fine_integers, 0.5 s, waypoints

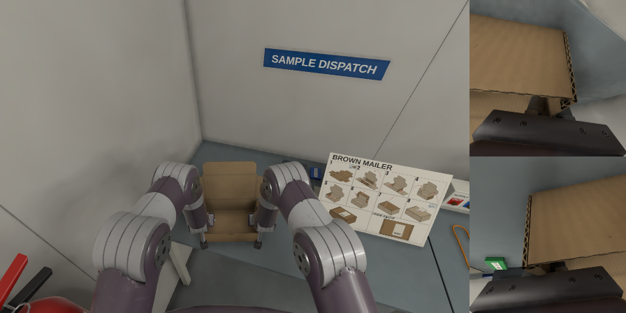R 530 -70 26, 55 3 -84, -6 100 0, 13. L 519 156 33, 57 9 -82, -6 100 6, 19. Base. Camera 21 5 873, 72 3 -69, 4 -100 0
52962,-7001,2611,-792,25598,201,1337,51887,15558,3306,-507,25354,1032,1867,0,0,0

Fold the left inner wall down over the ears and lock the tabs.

52913,-7157,1499,-831,25310,156,860,51931,15789,3087,-375,25287,1486,1853,0,-5,1
